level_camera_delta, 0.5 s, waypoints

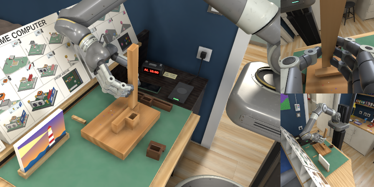R 5 498 686, 74 48 -47, -61 19 -77, 24, tips 0 -23 175, 30 23 178, 0 24 178, -30 19 177. Base. Camera 709, 5 61 79, 100 -8 0

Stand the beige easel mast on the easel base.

R506512492476497500486t500521491i500485495m500483494r500494498
